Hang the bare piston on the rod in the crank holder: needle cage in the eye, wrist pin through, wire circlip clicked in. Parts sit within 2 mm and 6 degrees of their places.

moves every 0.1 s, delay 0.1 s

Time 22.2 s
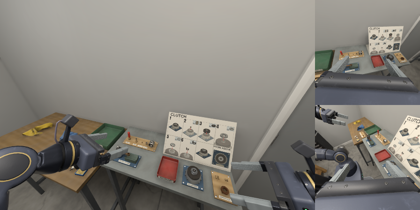C528 R553584293427554541558517580110e581548192 L460576321549549572583500444110e435580208

hold
B500502505
B500507519
B500513536
B499518551
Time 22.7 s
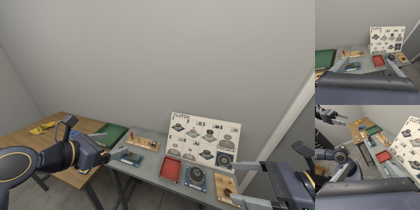C527 R553584293427554541558517580110e580548191 L460575321549549573583500444110e435580208

B499521560
B499522563
B499520559
B499517550
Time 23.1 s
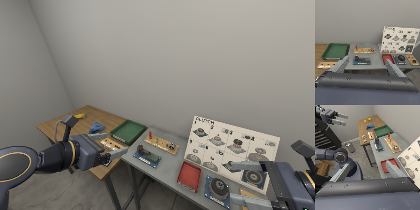C528 R553584293427554541558517580110e581548190 L460576321549549572583500444110e436580208

B499511533
B500505515
hold
hold
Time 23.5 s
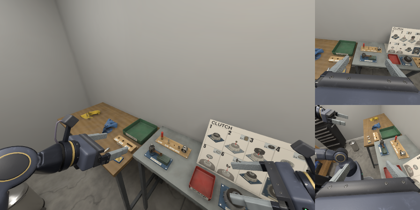C528 R553584293427554541558517580110e581548192 L460576321549548572583500444110e435580207

hold
hold
hold
L501499501
L503499504501500501500
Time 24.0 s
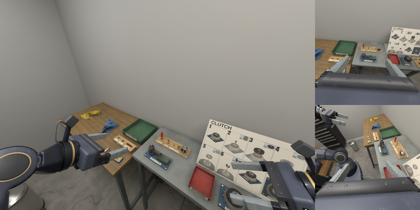C528 R553584293427554541558517580110e581548192 L460576321549549572583500444110e435580208

L506498508501501502500
L509497512501502502500
L513495515502502503500e503485510
L517495519503502504500e506481512
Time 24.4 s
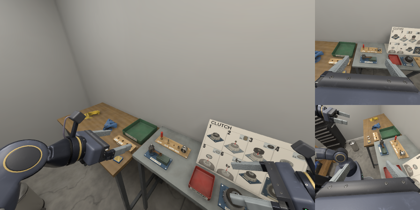C528 R553584293427554541558517580110e581548192 L464575325549549572582503442110e435577210

L520496523504503504500e504479516
L523497526504504504500e503477520
L526499529504504504500e504475523
L531500533504505504500e504473528
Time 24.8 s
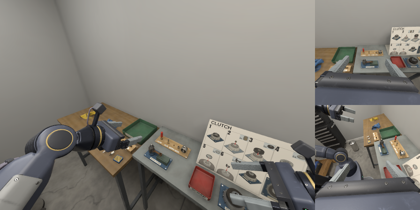C528 R553584293427554541558517580110e581548192 L473573335549548572578512439110e437568217

L534503534504505504500e505473532
L537506536504505504500e505473536
L539510536505506503500e505474540
L539513535504506502500e504476543
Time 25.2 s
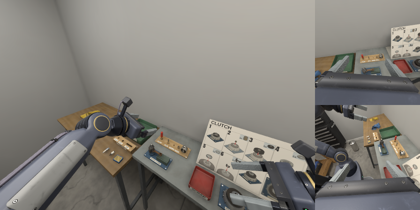C528 R553584293427554541558517580110e581548192 L488575350552548571572520434110e439555231

L540518535503505501500e505478548
L541521535503505500500e505481551
L540525533503504499500e504485554
L538527529502503498500e502489555
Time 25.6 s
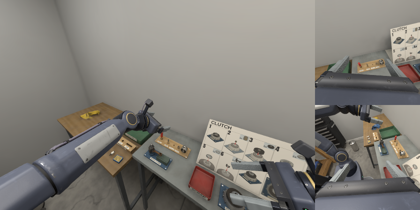C528 R553584293427554541558517580110e581548192 L506583365556546569567524429110e442546251

L536530526501502498500e502494556
L533532524500501497500e502499557
L531534521500500496500
L528534518499499497500
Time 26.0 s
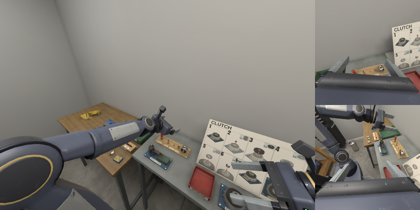C528 R553584293427554541558517580110e581548192 L521597377560543568566522428110e443543275

L524534514498498497500e500511554
L521534512497496497500e498516553
L516534510496495497500e496520551
L514533507495495497500e496523547
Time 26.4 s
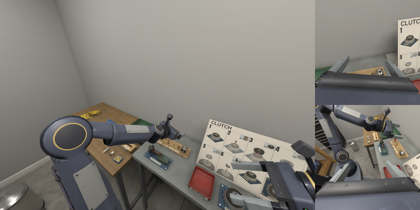C528 R553584293427554541558517580110e581548192 L531613383559543568570516430110e442547299

L510531504495495497500e496524542
L508530502494495498500e496526538
L506528501494495499500e495527534
L503526500494495500500e495527530
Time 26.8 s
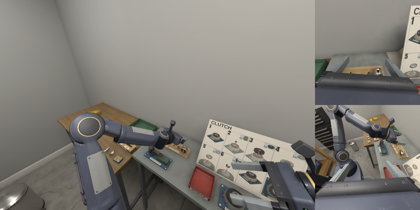C528 R553584293427554541558517580110e581548192 L535627385555547569575508435110e441558318

L502523498494495500500e496525527
L501520497495496500500e496523523
L500518497495496500500e497522519
L499515497496497500500e497520515
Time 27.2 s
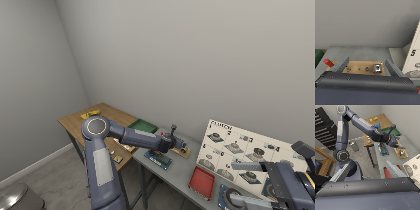C528 R553584293427554541558517580110e581548192 L536637385550553568580503439110e439569330

L500511497497498501500e498516511
L500509497497498501500e499512509
L499506497e499508506
L499502498499499500500e499504503
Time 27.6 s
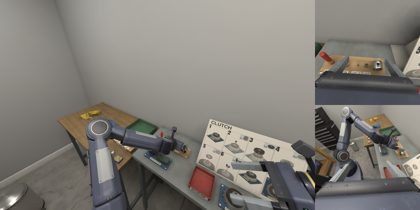C528 R553584293427554541558517580110e581548192 L536642384547557567582500442110e438576335

hold
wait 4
L499499499
hold
hold
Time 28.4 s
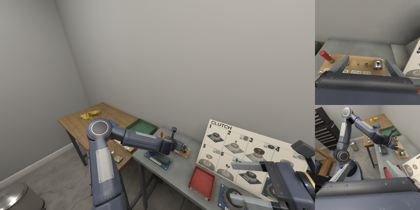C528 R553584293427554541558517580110e581548192 L536642384547558567582500443110e438577336

L500500499500501500460
L500501499500502500460
L500502500500503500460
L501504501500503500500
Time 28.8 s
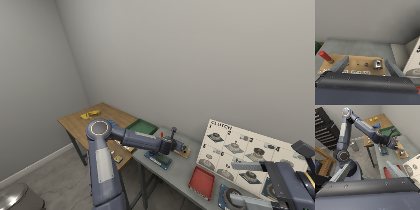C528 R553584293427554541558517580110e581548192 L536643384548558566581500441110e437577335

L501505502500504500500
L501505502500504500460
L501505501500505499460
L501506501500505499460
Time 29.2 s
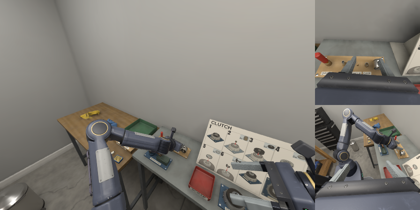C528 R553584293427554541558517580110e581548192 L537645385552558563577500437060e436579336

L501506502501504500467
L502506502501504500500
L502508502500504500500
L502511502
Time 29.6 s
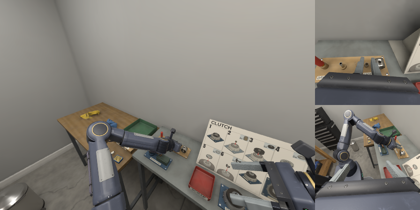C528 R553584293427554541558517580110e581548192 L538648386556557560573500431020e435582337

L503513502
L503513502
L502512501
L501510500
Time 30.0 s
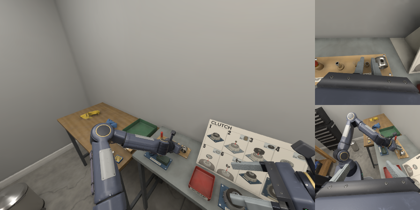C528 R553584293427554541558517580110e581548191 L539654388557557559572500431020e435587341

L500506500
L499503499
hold
hold
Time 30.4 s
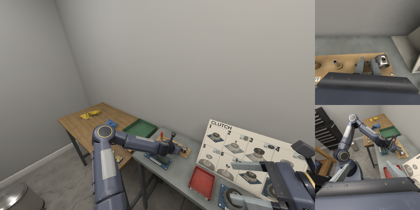C528 R553584293427554541558517580110e581548191 L539657388557557559572500431020e435590342

hold
L500499499500500500480
hold
hold
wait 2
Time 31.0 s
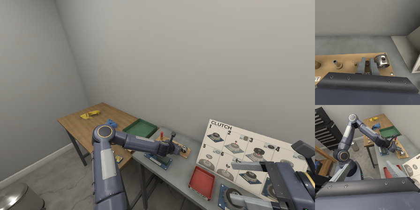C528 R553584293427554541558517580110e581548192 L539657388557557559572500431013e435590342

hold
L500498499
L500496499
L497489498
L494481495
L485476489500499500500
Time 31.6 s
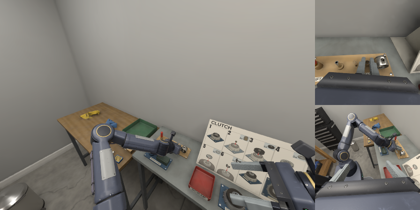C528 R553584293427554541558517580110e581548191 L538654387557557559572500431013e435588341

L474475484500497500500
L465478480500495500500
L458483478500493500500
L454487477500493500500e476475456
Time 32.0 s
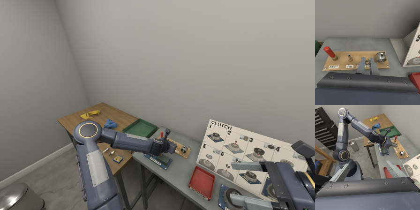C528 R553584293427554541558517580110e581548192 L526644380553557562576500435013e429575329

L456490477500493500500
L464493478500495500500
L474496479500497500500
L483498483
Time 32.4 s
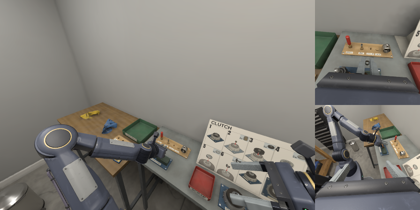C528 R553584293427554541558517580110e581548192 L509640371548557567581500442013e420565310

L490500488
L494500492
hold
hold
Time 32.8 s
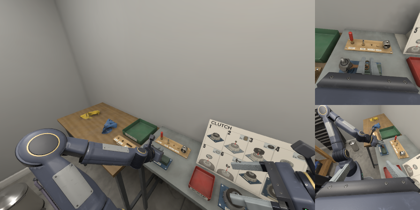C528 R553584293427554541558517580110e581548192 L505640366547557567582500442013e418562302

hold
hold
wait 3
L500503499496500503500
L500507499493500506500
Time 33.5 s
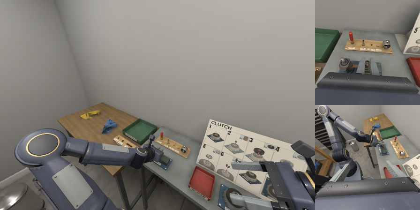C528 R553584293427554541558517580110e581548192 L505640366547558566582500442013e418562302

L501508498491500507500
L500508499490500507500
L499506500490500507500
L499504500492500506500
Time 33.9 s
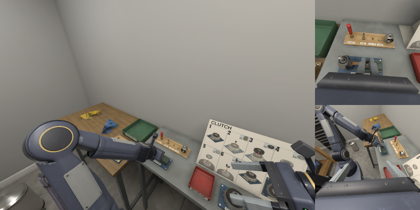C528 R553584293427554541558517580110e581548192 L505644366540571558582500442013e432552299

L500505499495500503500
L500505499497500501500
L499503499
L499502499
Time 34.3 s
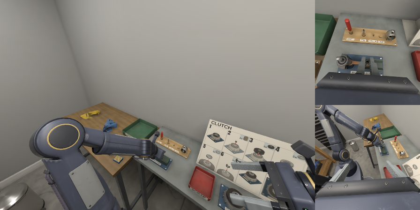C528 R553584293427554541558517580110e581548192 L505646367537576553582500442013e435550300

L500501499501500500500
L501500500502500499500
L500500500504500497500
L499500499506500496500
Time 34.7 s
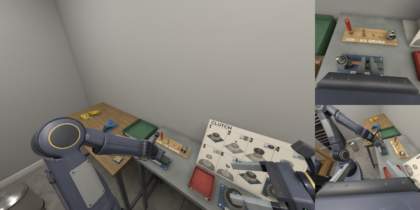C528 R553584293427554541558517580110e581548192 L505647367538575554582500442013e435551301

L499501498508500495500
L499501498510500493500
L499500498510500492500
L499499498508500494500
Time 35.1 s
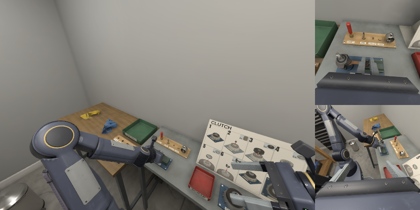C528 R553584293427554541558517580110e581548192 L505647366544564563582500442013e427557304

L499499498506500496500
hold
L500500499
hold
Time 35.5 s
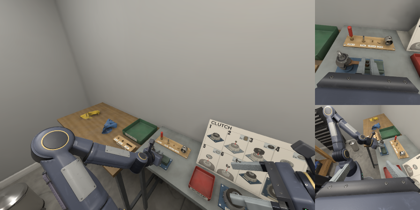C528 R553584293427554541558517580110e581548192 L505647366547557567582500442013e417566309

hold
L500499499500500500510
hold
hold
hold
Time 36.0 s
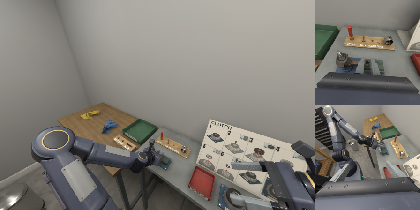C528 R553584293427554541558517580110e581548192 L505647366547557567582500443022e418566309

hold
hold
L500497500499500501500
L503494501497500502500
L511493503494500505500
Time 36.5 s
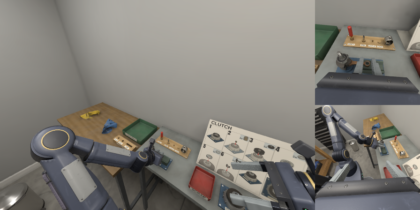C528 R553584293427554541558517580110e581548192 L505647366546559566582500443023e419565308

L518493505491500506533
L525493506491500506500
L528495506492500506500
L529498506491500506500e517506525
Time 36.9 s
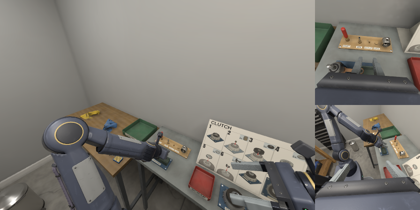C528 R553584293427554541558517580110e580548192 L513644369541570559582500443038e434554306

L535499507489500507500e515517538
L541501507488500508500e520525548
L545502508487500509500e529530551
L545502509486500509500
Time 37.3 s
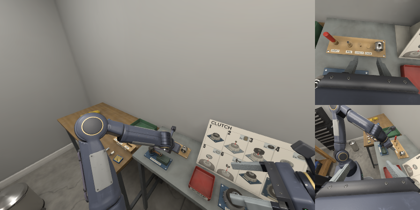C528 R553584293427554541558517580110e581548192 L530644373532583546582500443056e442560322

L537503510488500508500
L527506512491500507500
L517508513494500505500
L511509512496500503500
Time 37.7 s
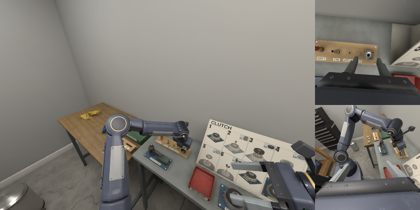C528 R553584293427554541558517580110e580548191 L544647378522592531582500443056e457572338

L505506508498500502500
L502504504
hold
hold
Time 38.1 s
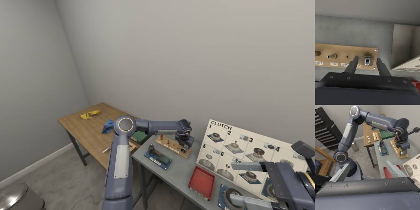C528 R553584293427554541558517580110e580548191 L547650381519594528582501442056e462577342

hold
hold
L500502499
L500506499
L500510499499500500500
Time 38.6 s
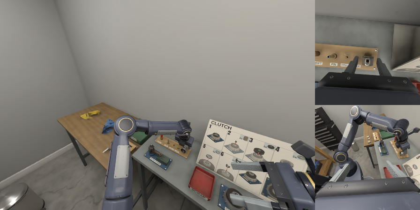C528 R553584293427554541558517580110e580548191 L547650381519594528582501443056e462577342

L500512499
L500512499
L499510499
L499506499
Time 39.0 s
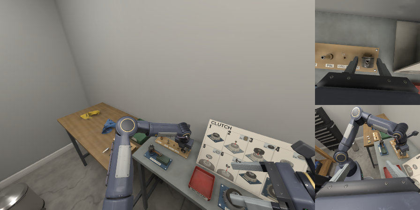C528 R553584293427554541558517580110e580548191 L547656381519594527582500442056e463579343

L499503499
hold
hold
L500499499500500499460
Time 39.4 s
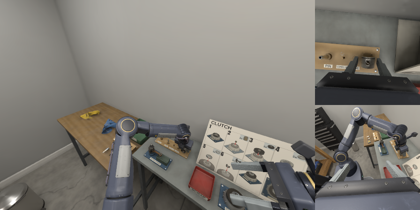C528 R553584293427554541558517580110e580548191 L547657381519594528582500443056e463580344

L500499499500500499460
L500499499500500500460
hold
L499500499500500500460
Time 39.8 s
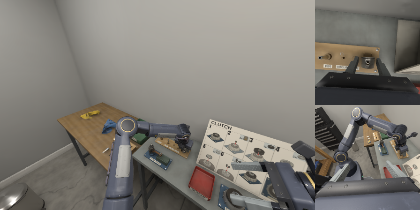C528 R553584293427554541558517580110e581548191 L547657381520594527582500443046e463580344

L499500500501500500460
hold
hold
hold
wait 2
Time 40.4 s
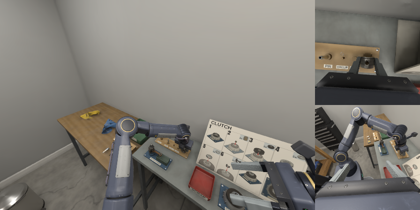C528 R553584293427554541558517580110e580548192 L547657381520594528582500443040e463579344

L499497499
L499494499
L499486498500503500500
L497480496500507500500
L494477494500512500500
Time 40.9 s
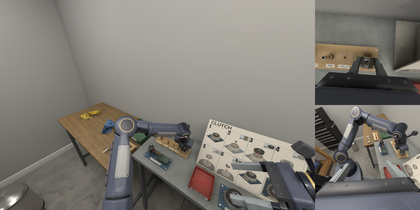C528 R553584293427554541558517580110e580548191 L547653380520594527580500440040e462578343

L492479491500516500500
L488486490500517500500
L485493490500519500500
L484497490500519500500
